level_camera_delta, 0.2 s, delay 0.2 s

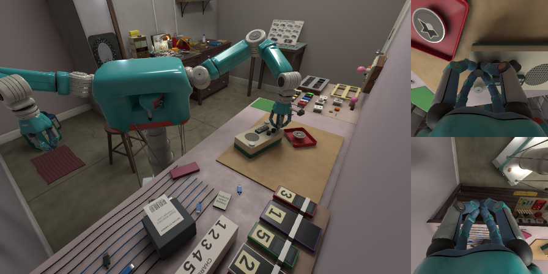R -562 421 521, 1 100 0, 99 -1 16, 5, tips 0 -9 124, 9 0 124, 0 9 123, -9 0 123. L 329 505 747, 0 100 -1, -18 -1 -98, 13, tips 0 12 121, 14 0 121, 0 -14 122, -12 0 121. Base. Camera 598, -1 60 80, 100 2 0

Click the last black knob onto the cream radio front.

R501500500500500500499t500500500i500500500m500500499r500500500 L502483499500500500487t500490495i485500493m500517492r515500492 B500500500
